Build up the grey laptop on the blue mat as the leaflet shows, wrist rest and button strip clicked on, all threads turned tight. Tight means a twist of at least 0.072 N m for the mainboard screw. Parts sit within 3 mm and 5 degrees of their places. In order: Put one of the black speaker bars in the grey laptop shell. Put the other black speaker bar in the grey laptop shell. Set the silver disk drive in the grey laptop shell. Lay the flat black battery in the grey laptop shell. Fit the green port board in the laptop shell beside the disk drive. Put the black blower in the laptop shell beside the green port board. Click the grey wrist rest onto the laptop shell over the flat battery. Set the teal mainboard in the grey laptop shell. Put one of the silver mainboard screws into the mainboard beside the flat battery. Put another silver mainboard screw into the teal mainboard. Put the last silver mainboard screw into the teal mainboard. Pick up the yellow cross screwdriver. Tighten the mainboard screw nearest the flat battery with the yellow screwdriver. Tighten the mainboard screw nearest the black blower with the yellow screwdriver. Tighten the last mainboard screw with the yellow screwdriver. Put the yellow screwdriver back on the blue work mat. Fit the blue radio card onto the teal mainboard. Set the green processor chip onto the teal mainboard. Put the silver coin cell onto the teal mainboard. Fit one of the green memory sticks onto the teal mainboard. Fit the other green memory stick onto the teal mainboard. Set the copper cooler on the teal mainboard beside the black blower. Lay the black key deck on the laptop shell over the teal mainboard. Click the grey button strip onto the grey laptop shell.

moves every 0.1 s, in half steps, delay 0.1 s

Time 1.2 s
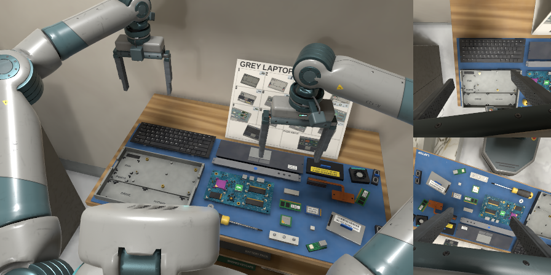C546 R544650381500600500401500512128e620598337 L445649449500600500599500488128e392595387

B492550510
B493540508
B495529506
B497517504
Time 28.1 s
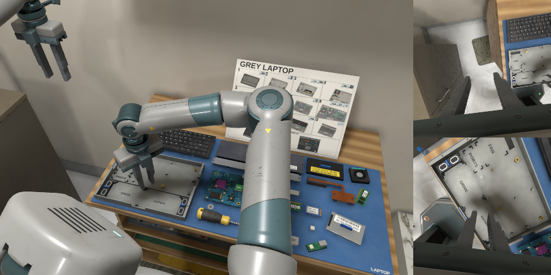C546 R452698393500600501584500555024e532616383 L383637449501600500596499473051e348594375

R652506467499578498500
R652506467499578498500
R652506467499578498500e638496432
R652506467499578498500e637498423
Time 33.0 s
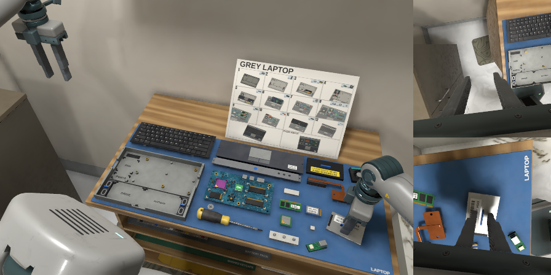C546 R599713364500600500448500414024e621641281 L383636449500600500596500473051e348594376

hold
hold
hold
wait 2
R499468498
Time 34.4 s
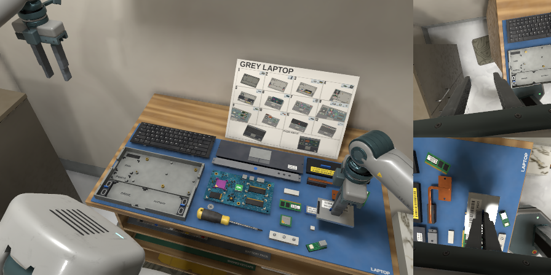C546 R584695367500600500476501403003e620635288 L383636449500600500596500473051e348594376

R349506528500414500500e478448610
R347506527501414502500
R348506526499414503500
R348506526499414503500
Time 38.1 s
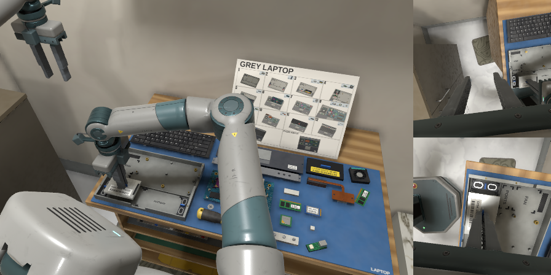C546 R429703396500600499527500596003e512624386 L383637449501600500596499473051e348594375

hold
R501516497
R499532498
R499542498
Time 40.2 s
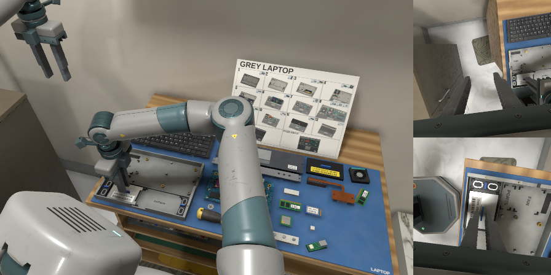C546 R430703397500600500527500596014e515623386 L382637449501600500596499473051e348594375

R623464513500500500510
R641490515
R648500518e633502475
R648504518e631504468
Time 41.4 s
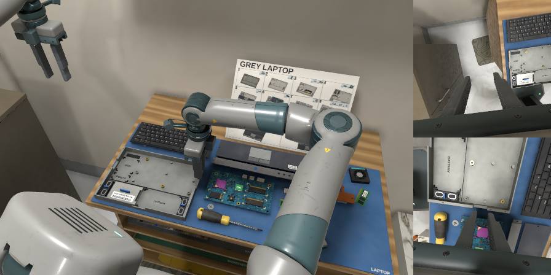C546 R493699406500600500527500596024e570623370 L383637449501600500596499473051e348594375

R648508518
R648506518
R648506518
R648506518
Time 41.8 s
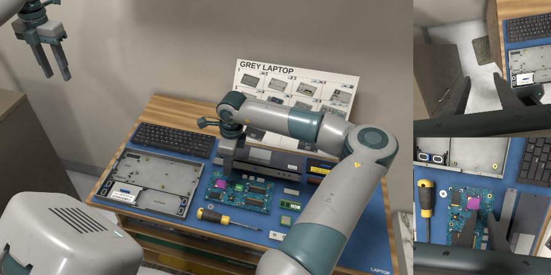C546 R519701410500600500527500596024e588626356 L383637449501600500596499473051e348594375

R648506518
R648506518e553512439
R648506518e545508445
R648506518
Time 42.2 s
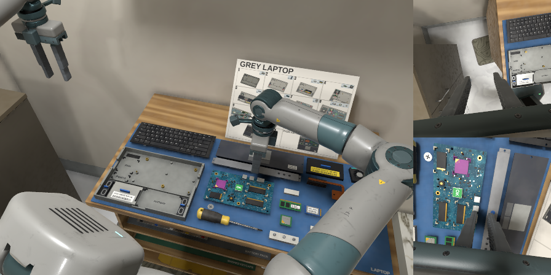C546 R539702413500600499527501596024e595629349 L383637449501600500596499473051e348594375

R646506519
R646506519
R648506518
R648506518
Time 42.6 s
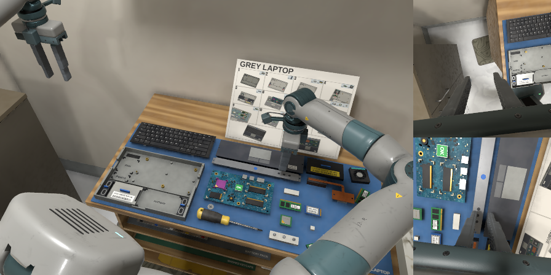C546 R563703416500600499527501596024e602630340 L383636449500600500596499473051e348594375

R645504517
R638504517e506508491
R627504515e500502500
R597502511e498504504
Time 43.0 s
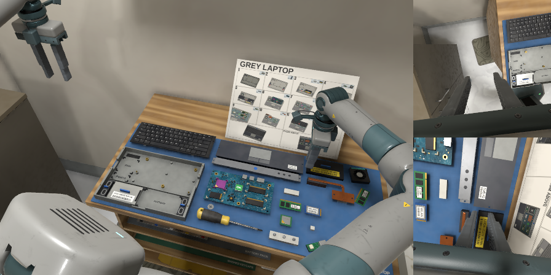C546 R586704419499600499527501596024e605633336 L383636449500600500596499473051e348594375

R566500508e496504508
R536498502
hold
R504498499
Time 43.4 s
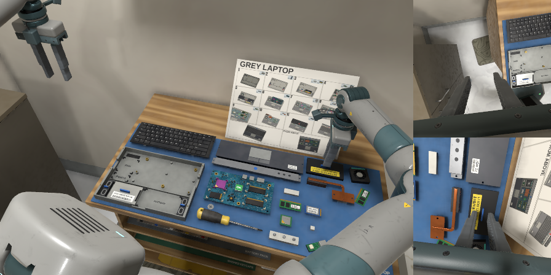C546 R599705421500600499527501596024e605633336 L383636449500600500596500473051e348594375

hold
hold
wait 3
R494496499
hold
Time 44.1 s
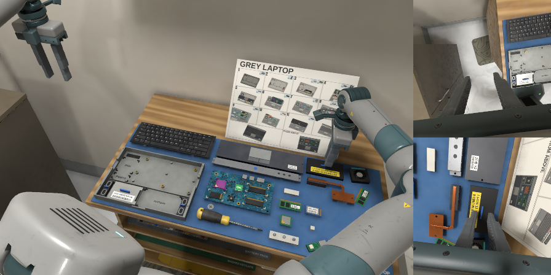C546 R600705421500600500527500596024e605633336 L383636449500600500596499473051e348594375

R494496499
hold
hold
hold
R498516497
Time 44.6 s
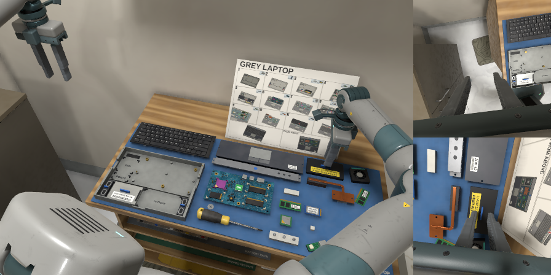C546 R599705422500600500527500596024e605633336 L383636449500600500596500473051e348594375

R499534496
R498546494
R499542496501500502500
R498528497
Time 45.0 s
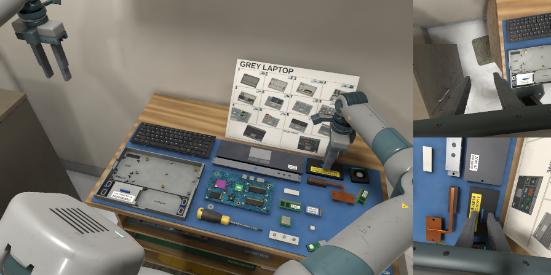C546 R599710421500600499527500596024e605635336 L383636449500600500596499473051e348594375

hold
hold
hold
hold
R499500498500500500476
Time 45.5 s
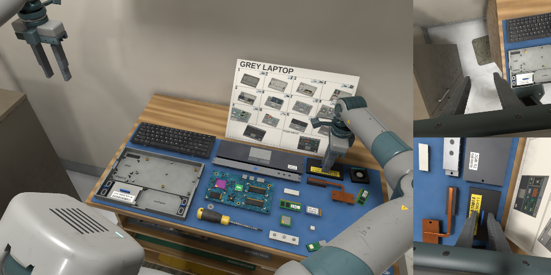C546 R599713421500600500527500596024e605636336 L383636449500600500596500473051e348594375

hold
hold
hold
hold
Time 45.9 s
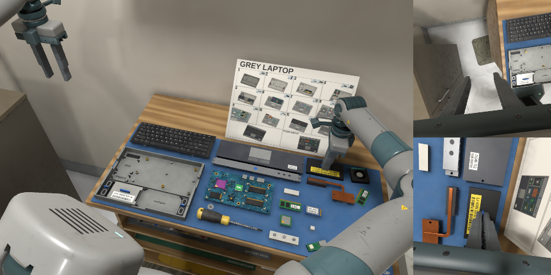C546 R599713421500600500527500596003e605636336 L383636449500600500596499473051e348594375

hold
R499468498
R496436498
R483398497
R463382489
R427404482e496460501
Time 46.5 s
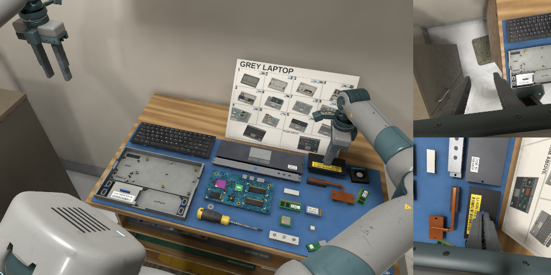C546 R598704421499600500527500596003e605634336 L383637449500600500596500473051e348594375

R394440473e495470503
R369476468e492482510
R359496468e490490514
R355504466e486492522
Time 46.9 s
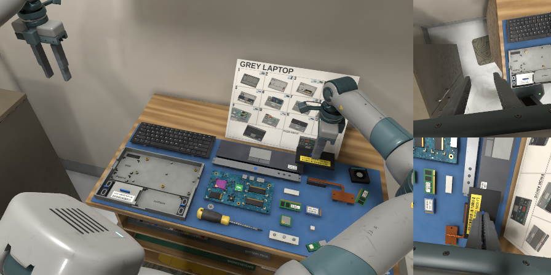C546 R583694417500600500527500596003e605628335 L383636449500600500596499473051e348594375

R353506465
R353506465
R353506465
R353508465
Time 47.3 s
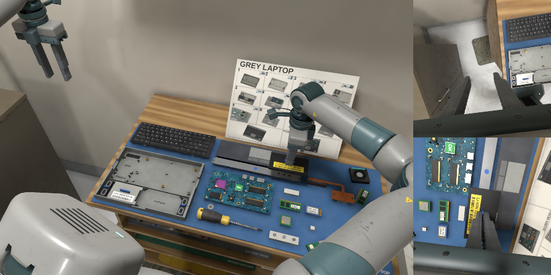C546 R560696412500600500527500596003e603627337 L383636449500600500596499473051e348594375

R353508465
R353508465e452490562
R355506466e446488566
R355506466e438490572
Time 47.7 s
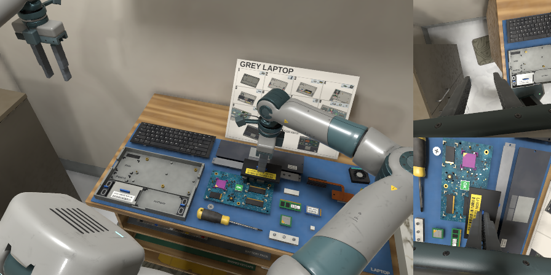C546 R537697407500600500527500596003e598626345 L383637449500600500596500473051e348594375

R355506466e433490572
R354508464e425492575
R355506466e417490576
R355506466
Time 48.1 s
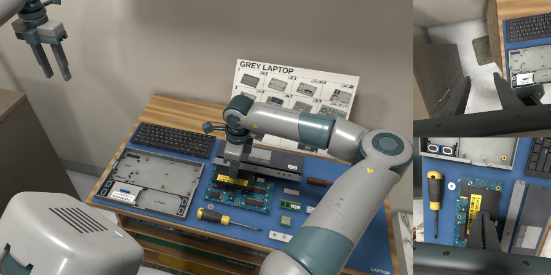C546 R514699402500600500527500596003e588624356 L383637449500600500596499473051e348594375

R355506466
R355508466
R355508466
R357506465e384496567
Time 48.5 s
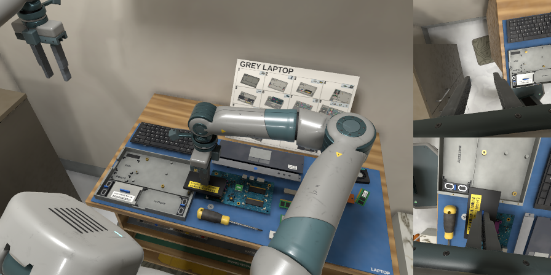C546 R491701396500600500527500596003e573623368 L383637449500600500596499473051e348594375

R357506465e376496563
R363506466e376496556
R372506469e386498546
R400504474
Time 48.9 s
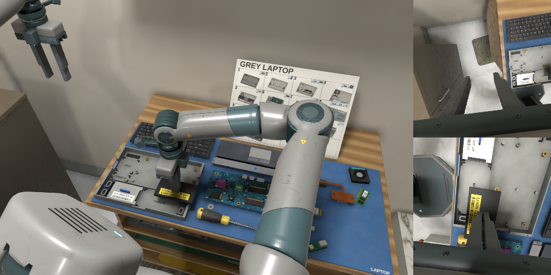C546 R469702391500600500527500596003e554622378 L383637449501600500596499473051e348594375

R429502481
R460500488
hold
hold
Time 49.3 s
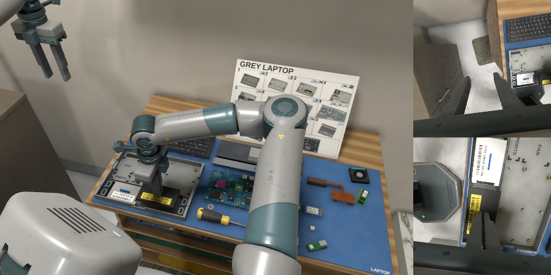C546 R457703388500600500527500596003e541622382 L383637449501600500596499473051e348594375

hold
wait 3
R503496498
R505498497
hold
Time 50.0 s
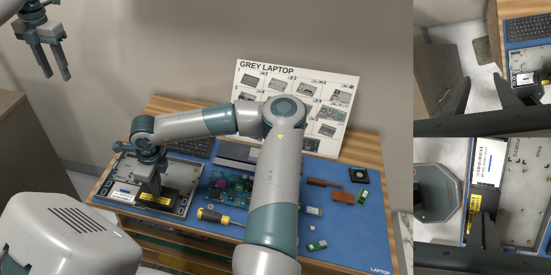C546 R457703388500600500527500596003e541622382 L383637449501600500596499473051e348594375

hold
hold
hold
R502514499
R502532499
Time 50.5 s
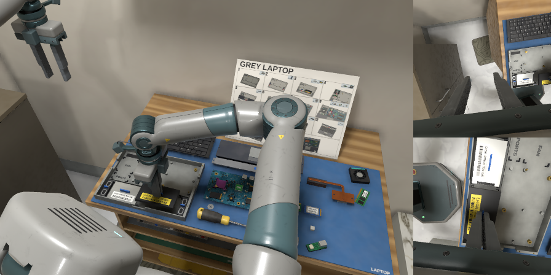C546 R457703388500600500527500596003e541622382 L383637449501600500596499473051e348594375

R502542499
R503540498
R502530499
R502522496
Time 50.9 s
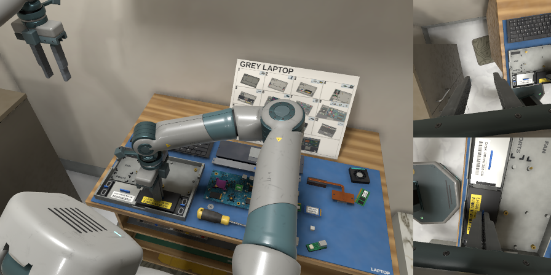C546 R457709388500600500527500596003e541626383 L383637449501600500596499473051e348594375

R501512497
hold
R502500499
hold
